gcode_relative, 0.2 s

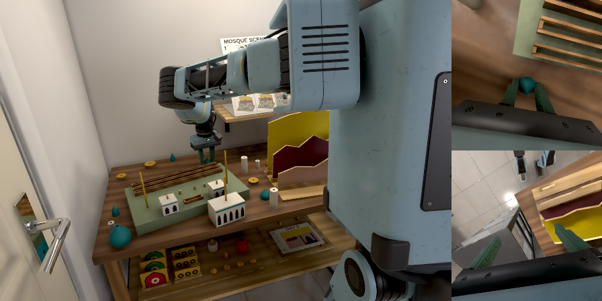R 341 -132 278, 0 0 -100, 0 100 0, 110. L 492 457 23, 0 0 -100, -39 92 0, 32. Base. Camera -487 414 513, 91 -3 -41, -6 -100 -5

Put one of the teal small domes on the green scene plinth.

T2 G91 G1 X-0.6 Y-0.2 Z38.3 A0.0 B0.0 C0.0 S0.2
